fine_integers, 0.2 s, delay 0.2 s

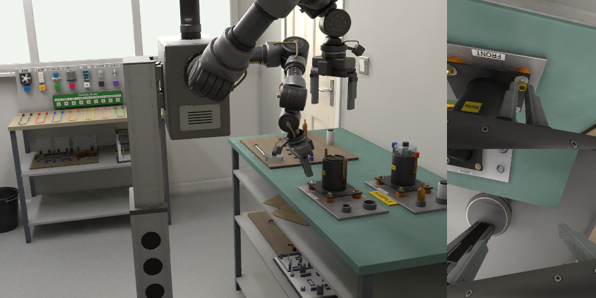R 389 -303 392, 0 0 -100, 50 -87 0, 110. L 448 43 74, 34 2 -94, -3 100 1, 13. Base. Camera -136 -1605 666, 16 95 -28, 98 -18 -3
38873,-30338,39193,-30356,-8085,-34,11000,44752,4342,7431,-455,27960,189,1269,0,0,0

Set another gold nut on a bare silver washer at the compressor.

38932,-30135,39210,-30369,-8091,-22,11000,44760,4379,7220,-430,27926,61,925,-7,0,3
